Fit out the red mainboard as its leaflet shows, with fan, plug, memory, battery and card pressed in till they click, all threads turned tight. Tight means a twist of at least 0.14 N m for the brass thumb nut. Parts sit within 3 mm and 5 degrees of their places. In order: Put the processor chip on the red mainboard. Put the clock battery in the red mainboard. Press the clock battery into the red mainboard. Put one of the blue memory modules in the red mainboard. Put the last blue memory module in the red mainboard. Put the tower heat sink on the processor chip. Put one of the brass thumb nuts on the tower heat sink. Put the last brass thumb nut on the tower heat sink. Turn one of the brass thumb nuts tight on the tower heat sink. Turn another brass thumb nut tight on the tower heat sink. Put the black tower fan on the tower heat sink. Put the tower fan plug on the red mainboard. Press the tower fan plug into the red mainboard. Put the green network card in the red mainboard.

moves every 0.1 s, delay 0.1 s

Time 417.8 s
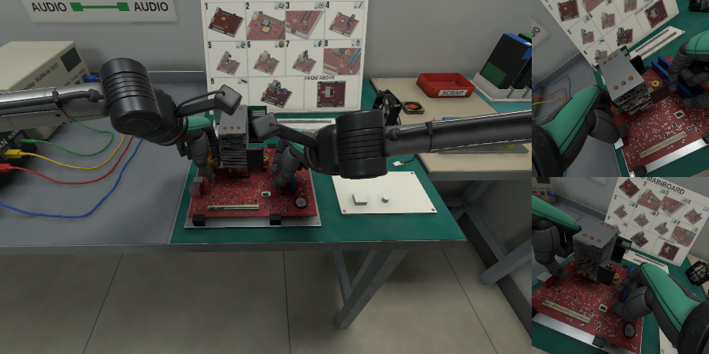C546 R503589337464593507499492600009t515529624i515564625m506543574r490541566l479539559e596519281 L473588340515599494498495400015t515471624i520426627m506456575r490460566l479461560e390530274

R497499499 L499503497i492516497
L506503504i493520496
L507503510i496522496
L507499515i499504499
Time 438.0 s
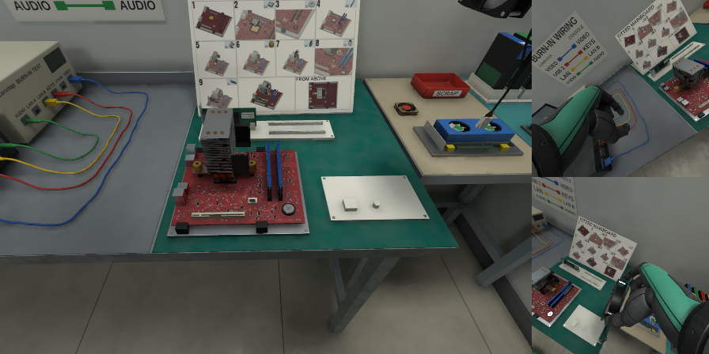C546 R566506344464593494485500599051t515500625i515588626m506545562r490543556l478542551e614505256 L415534316508599508493509401010t515471624i515436625m506456575r490460566l479461560e372531226

B491517499
hold
hold
hold
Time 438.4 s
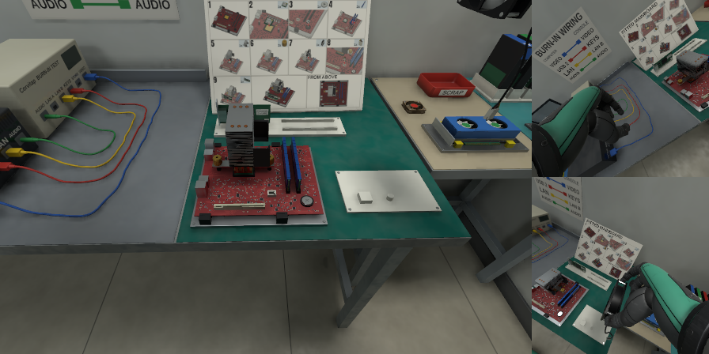C546 R566506344465593495485500599051t515500625i515588626m506545562r490543556l478542551e613505256 L415534316508599508493509401010t515471624i515436625m506456575r490460566l479461560e370531225

hold
hold
hold
hold
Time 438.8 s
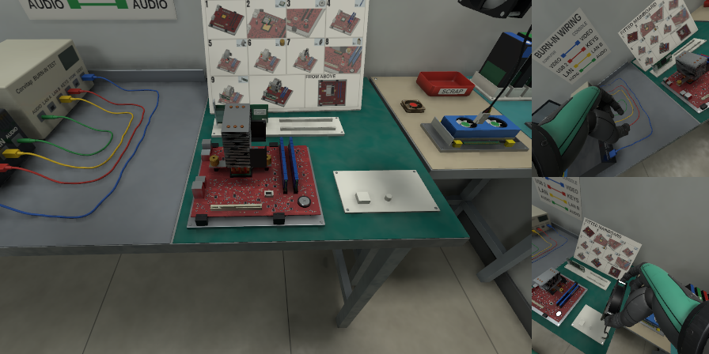C546 R566505344465593495484500599051t515500625i515588626m506545562r490543556l478542551e614505256 L415534316508599508493509401010t515471624i515436625m506456575r490460566l479461560e371531226

hold
hold
hold
hold
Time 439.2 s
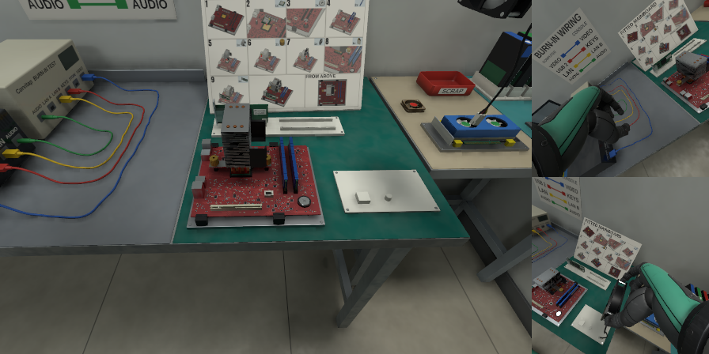C546 R566506344465593495485500599051t515500625i515588626m506545562r490543556l478542551e613505255 L415534316508599508493509401010t515471624i515436625m506456575r490460566l479461560e370531226

hold
R487502497500494504500 L510505499506512502500t500502500i500498500
R473504494500487508500 L520511499513524505500t500507500i500492500
R459506491499480512500 L524514498516530506500t500507500
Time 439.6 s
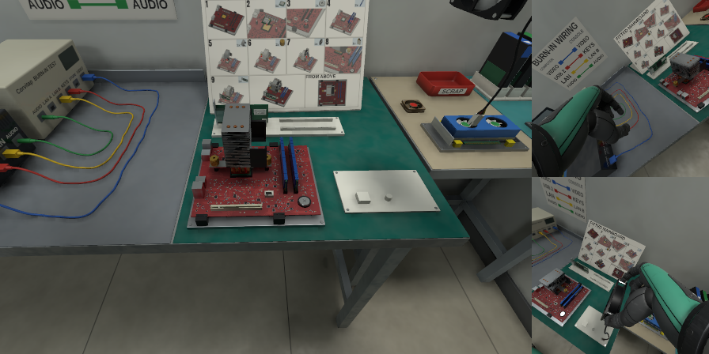C546 R562506343461592492479499598051t515500625i515588626m506545562r490543556l478542551e613505256 L418535316507599513481514403012t515472624i515435625m506456575r490460566l479461560e370532224

R449507489499475516500e496507514 L524514498516531506500
R442508489499473518500 L524515499516531506500
R439509488499472518500 L524515499516531506500
R438510487499471519500 L523515499516531505500
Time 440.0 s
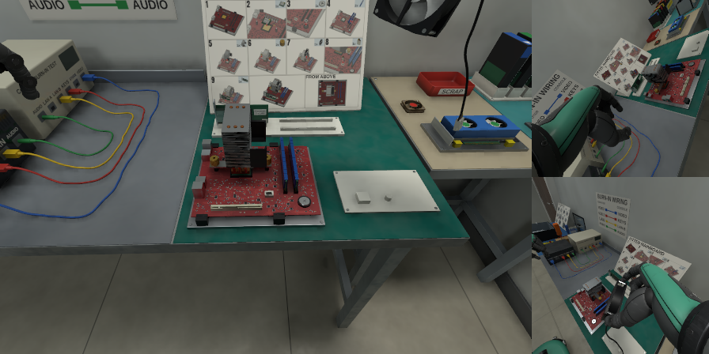C546 R540509338448581475446491584051t515500625i515588626m506545562r490543556l478542551e612509262 L428541316508594532439530426021t515478624i515428625m506456575r490460566l479461560e370535217

R437509487499470519500e479522537 L523515499516531505500
R437509488499471519500e471533543 L523515499516531506500e499502501
R439509488499472518500e463540545 L523515500516531506500e498500511
R444508489499475517500e458541540 L523515500515531506500e499498516
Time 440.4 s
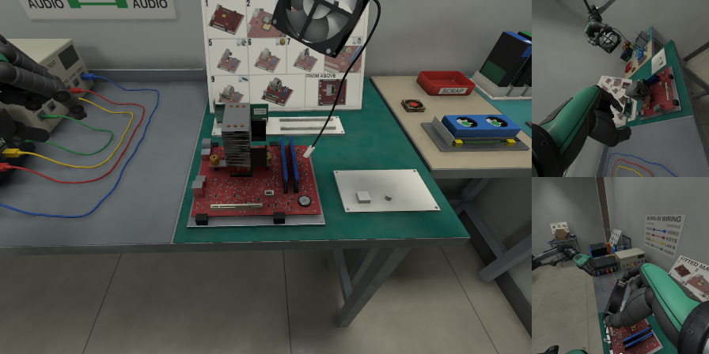C546 R514512331444566450421474555051t515500625i515588626m506545562r490543556l478542551e603518277 L439547316518586547412535469021t515478624i515428625m506456575r490460566l479461560e370536216

R450507489498478515500e453538534 L522514500516530506500e500498520
R457506490498481513500e453532527 L522515500516530506500
R463505491499483511500e455526520 L522514500516531506500
R470504493500486509500e460520514 L523515500515531506500
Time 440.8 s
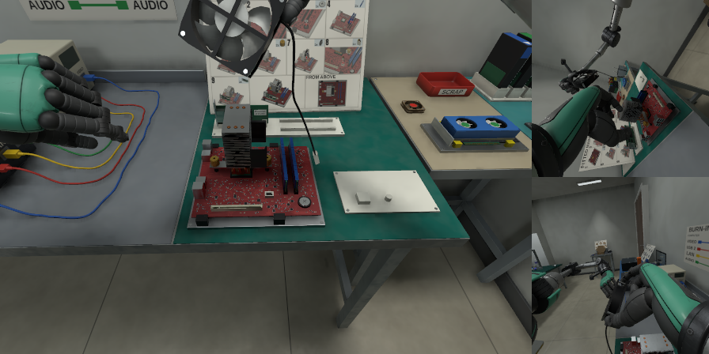C546 R494514327450554432415457529051t515500625i515588626m506545562r490543556l478542551e584534292 L449554316534577554406528519021t515478624i515428625m506456575r490460566l479461560e370535225

R477503495500490507500e466514510 L523515501516531506500
R484501496500493505500e476509505 L523514502516531506500
R490501496499496503500e484506503 L523513502516531505500e510496539
R496500498499498501500e492503501 L523513503514531501500e513500541
